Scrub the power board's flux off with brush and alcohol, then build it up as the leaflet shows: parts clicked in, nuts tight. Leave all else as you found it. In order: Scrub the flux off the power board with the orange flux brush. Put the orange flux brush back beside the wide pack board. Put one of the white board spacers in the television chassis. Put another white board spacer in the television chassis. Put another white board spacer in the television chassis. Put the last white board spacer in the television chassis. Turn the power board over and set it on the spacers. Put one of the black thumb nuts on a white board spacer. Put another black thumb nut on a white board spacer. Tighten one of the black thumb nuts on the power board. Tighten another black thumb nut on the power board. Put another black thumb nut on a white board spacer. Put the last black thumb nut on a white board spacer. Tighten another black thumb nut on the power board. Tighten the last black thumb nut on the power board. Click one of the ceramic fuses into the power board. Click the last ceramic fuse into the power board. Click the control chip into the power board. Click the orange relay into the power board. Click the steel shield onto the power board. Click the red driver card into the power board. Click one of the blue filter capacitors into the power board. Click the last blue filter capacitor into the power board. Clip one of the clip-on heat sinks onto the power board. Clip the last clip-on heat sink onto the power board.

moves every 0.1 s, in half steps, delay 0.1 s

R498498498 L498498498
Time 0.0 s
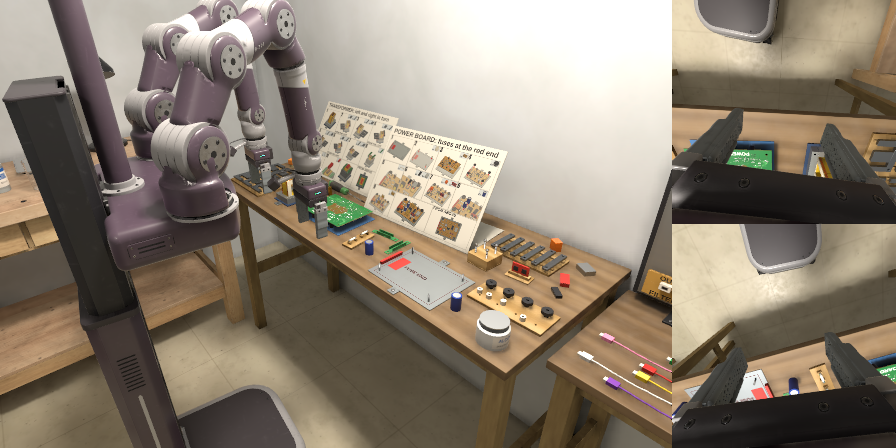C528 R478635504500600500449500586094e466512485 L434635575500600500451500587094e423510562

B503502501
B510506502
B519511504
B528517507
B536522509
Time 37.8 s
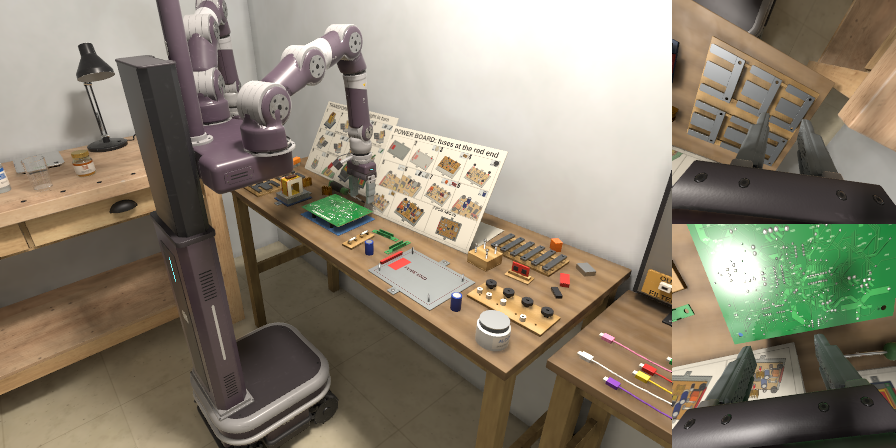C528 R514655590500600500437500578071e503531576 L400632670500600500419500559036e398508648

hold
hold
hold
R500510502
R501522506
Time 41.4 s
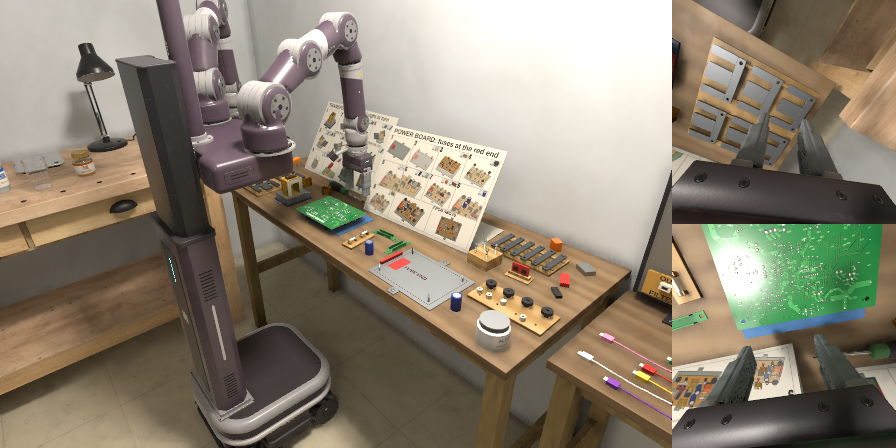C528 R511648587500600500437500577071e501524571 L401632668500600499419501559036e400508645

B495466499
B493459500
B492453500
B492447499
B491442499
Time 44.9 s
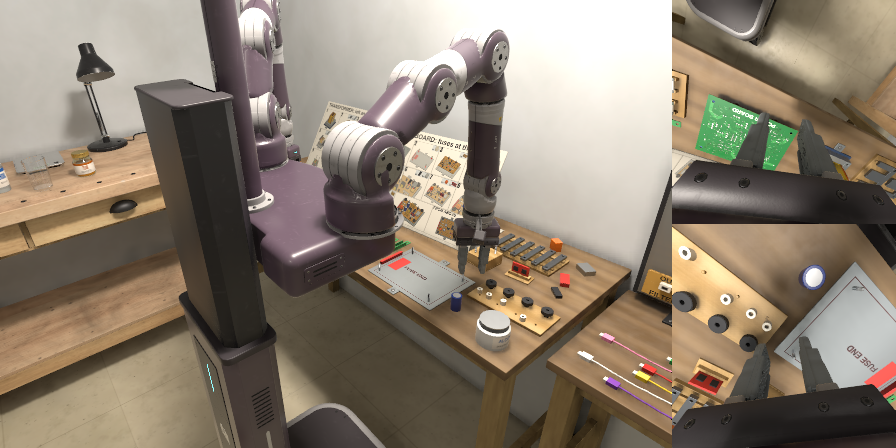C528 R576654474500600500400500490037e565530462 L456632566500600500420500560036e454508544

R518522481502452500500
R510526488502472500500
R503518492500486498500
R501504496500496498497
R498500498500500500497
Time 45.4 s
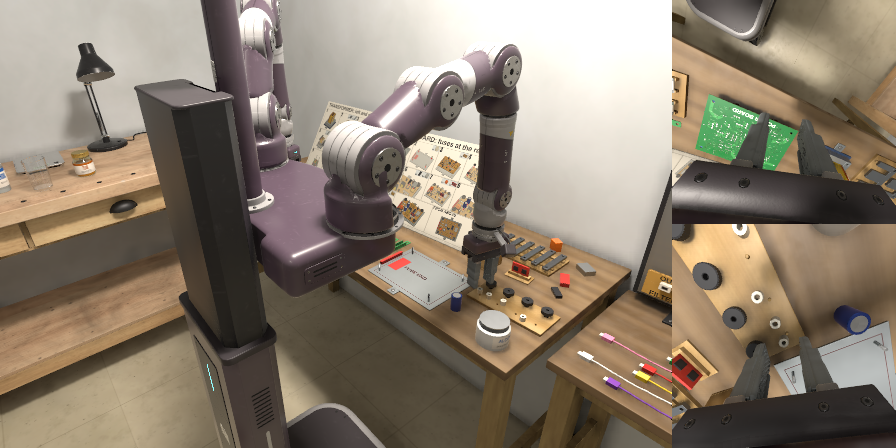C528 R579660470500600500409500459037e568535461 L456632566500600500420500560036e454508544

hold
hold
hold
R501506496500502498487
R501514496
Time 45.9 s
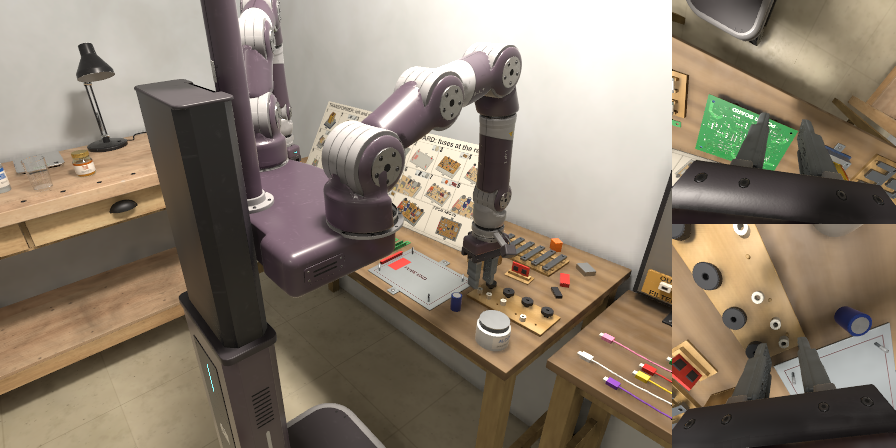C528 R579661470500600500409500460021e568535461 L456632566500600500420500560036e454508544

R501520496
R500520498
R498512498
hold
hold
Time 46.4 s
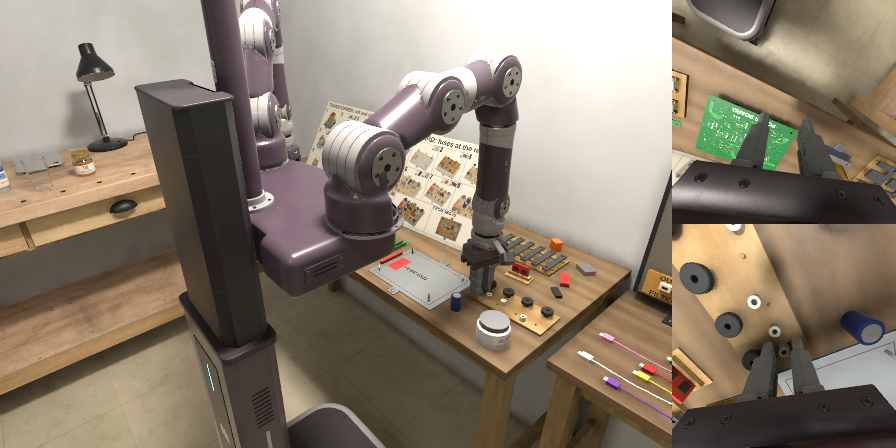C528 R579665470500600500408500460021e569539461 L456632566500600500420500560036e454508544

R500498498500500500479
hold
hold
hold
R498494498
R498472498
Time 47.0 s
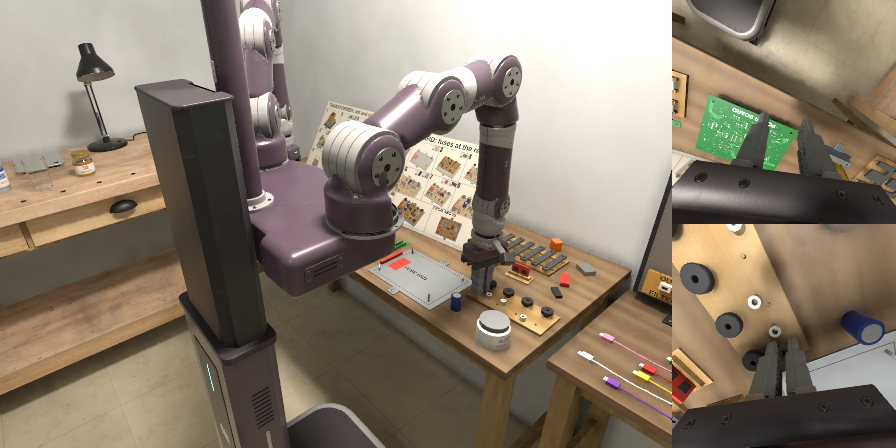C528 R580664470500600500408500460012e569539461 L456632566500600500420500560036e454508544

R498446500
R490426512500496500500
R479422529500490500500
R460448554500484502500
R446478576500478502500
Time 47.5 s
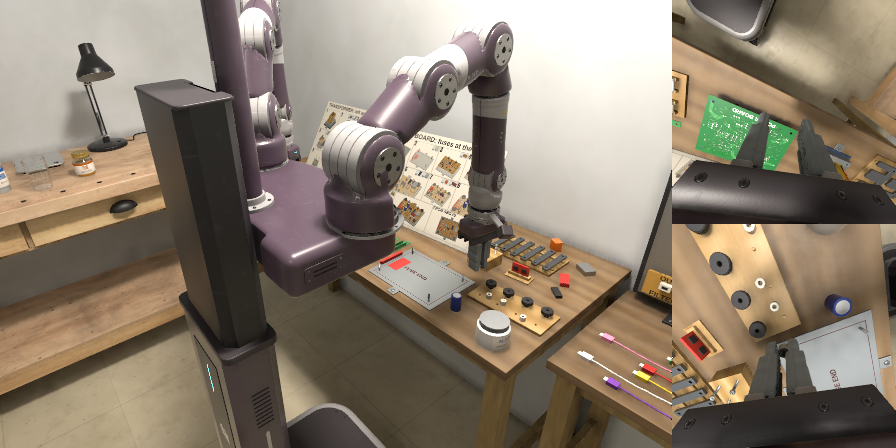C528 R575648476501600500411501454012e560524463 L456632565500600500420500560036e454508544

R440494587500474500500
R440500589500472500500
R438500587502474502500
R438500585502474502500
R438500587502474500500
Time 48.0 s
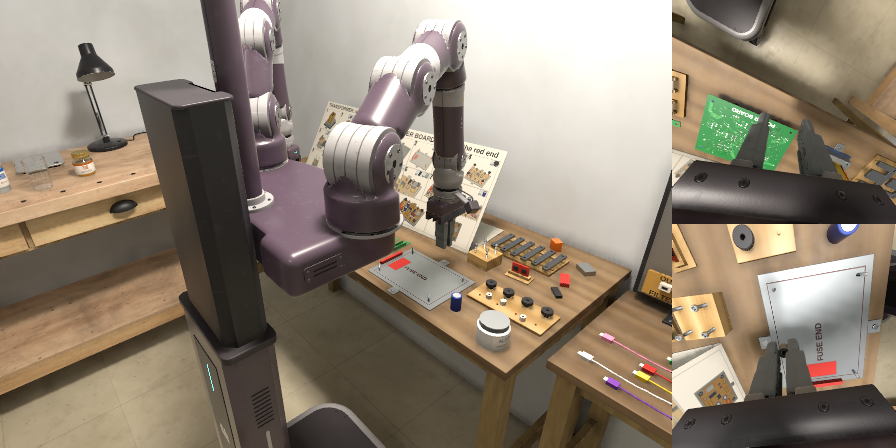C528 R558647501501600499425500434012e545526478 L456632566500600500420500560036e454508544

R440502585502474500500
R446518574502476500500
R457536559502482500500
R476546534504490501500
R490548508
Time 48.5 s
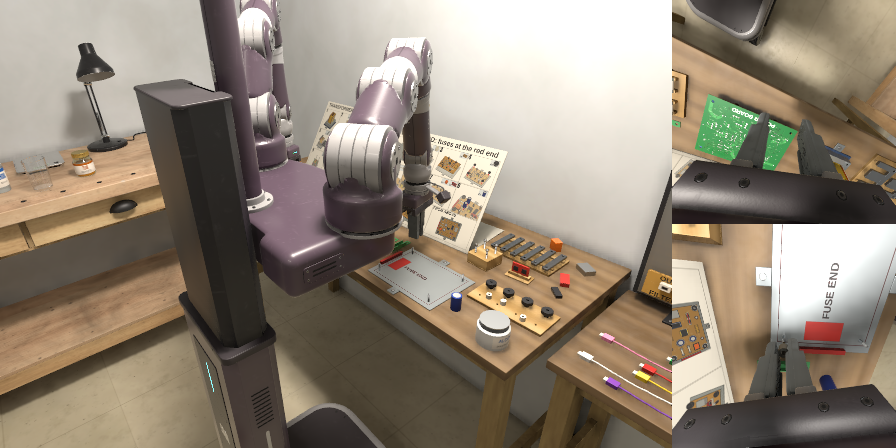C528 R546654518501600499439500421012e534536487 L456632566500600500420500560036e454508544

R498530500
hold
R498500498
hold
hold
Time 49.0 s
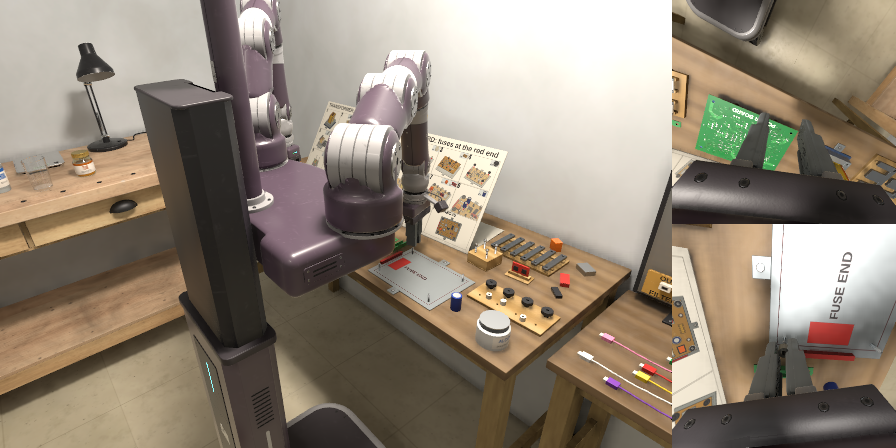C528 R545658519501600501439501421012e534539488 L456632566500600500420500560036e454508544

hold
R500498498500500502500
R498502500
R498506500
R498508498500500500500
R498508498
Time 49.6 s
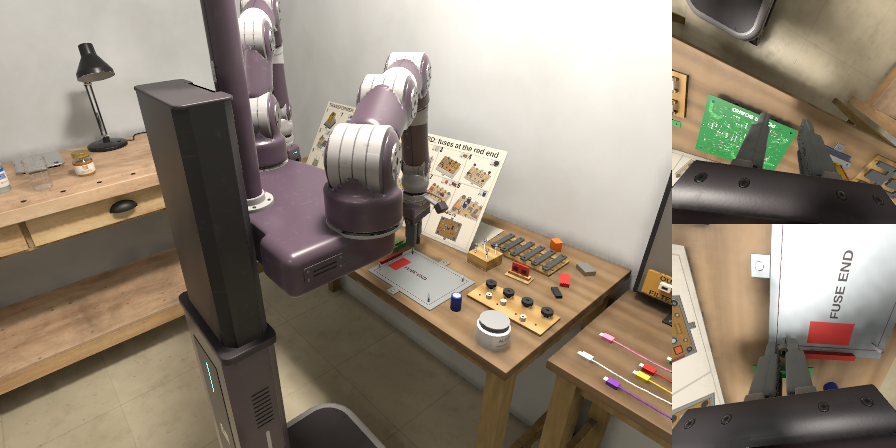C528 R545659519500600500439500421012e535541488 L456632566500600500420500560036e454508544

R500508498
R500510498
R500510498
R498510498
R498508498
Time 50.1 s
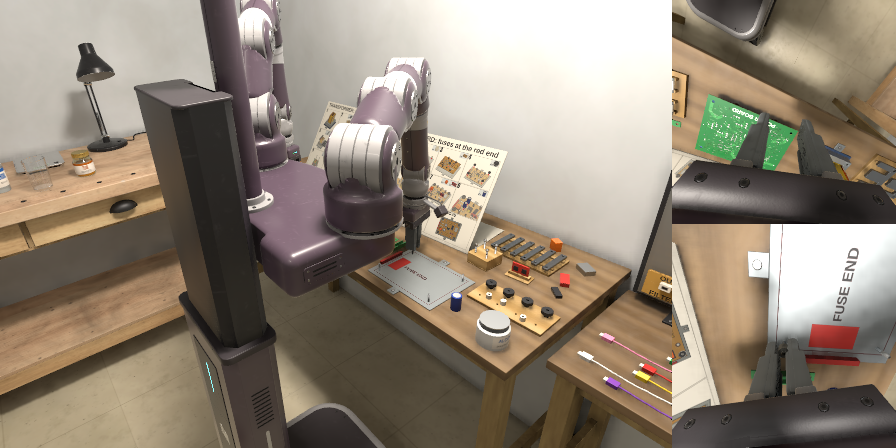C528 R545663519500600500439500421012e535544489 L456632566500600500420500560036e454508544

R500508498
R501510496
R501510496
R498508498
hold
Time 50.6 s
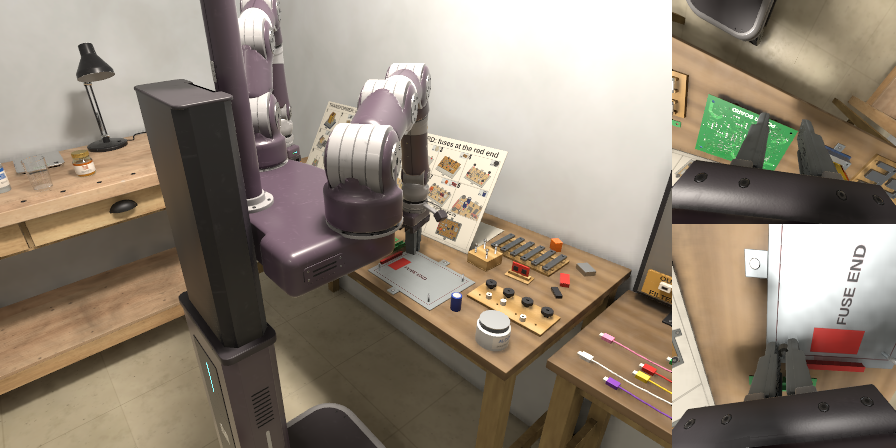C528 R545665519500600500439500421012e535546489 L456632566500600500420500560036e454508544

hold
R500498498500500500510
hold
R500496498
R500476498
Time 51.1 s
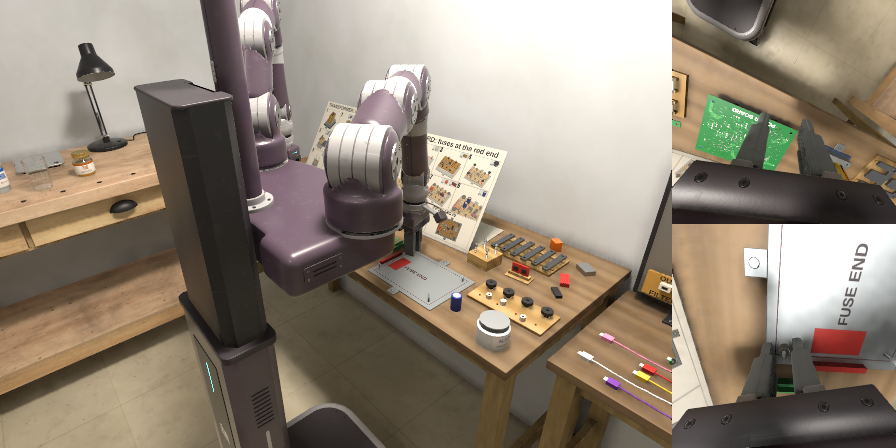C528 R545666519500600500439500421022e535546489 L456632566500600500420500560036e454508544

R501452496
R506430487500502500500
R515422472500506500506
R533442449500512500500
R549474427500516502504
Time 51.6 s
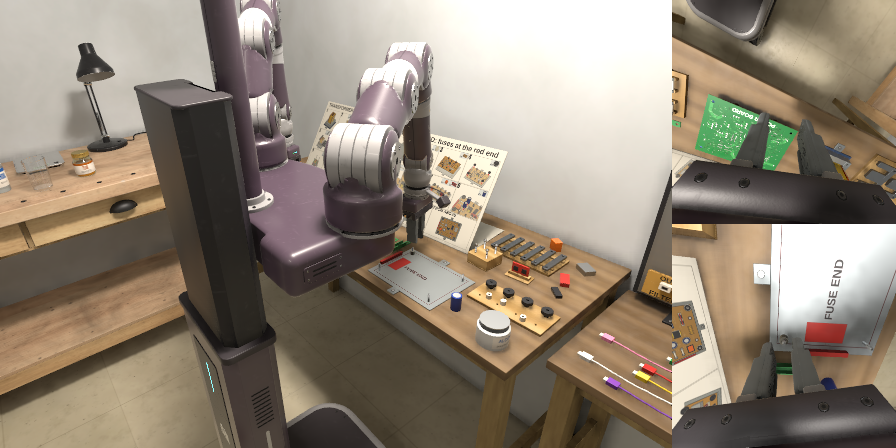C528 R548650515500600501436501423028e537530483 L456632566500600500420500560036e454508544

R555492418498518502500
R556498414498518500500
R558498415500520500500
R556498414498522500503
R556500414498522498500
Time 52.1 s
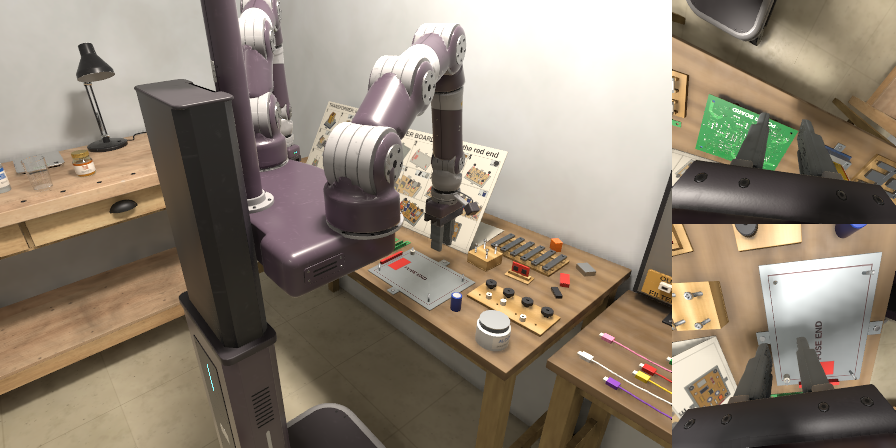C528 R564649493499600501423500436035e552526472 L456632566500600500420500560036e454508544

R558500415498524498500
R558500415498524500500
R555502416500524500500
R550516426500522500500
R539534440498516500500
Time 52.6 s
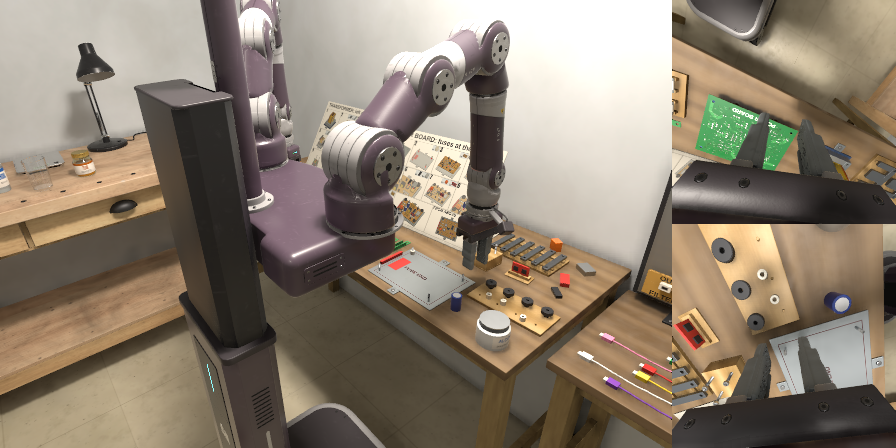C528 R579649471499600501411500454035e566526457 L456632566500600500420500560036e454508544

R525544464498510498500
R508546487
R499530496
hold
hold
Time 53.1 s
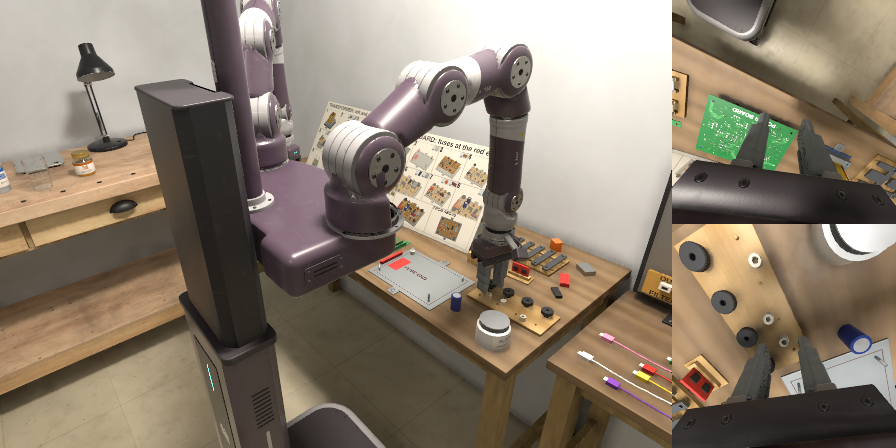C528 R583659465500600500409500460035e570534455 L456632566500600500420500560036e454508544

hold
R500510498500500500495
R500522498500500500490
R501524496
R501520496
